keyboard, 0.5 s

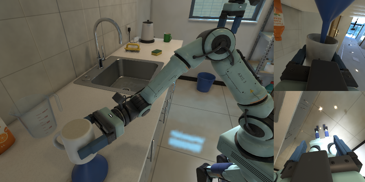R 440 155 756, 0 100 0, 90 0 43, 94. L -159 322 245, -75 0 -66, 66 0 -75, 79. Camera 481, 0 55 83, 100 0 0

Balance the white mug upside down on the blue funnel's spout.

L> d1 f51 x11
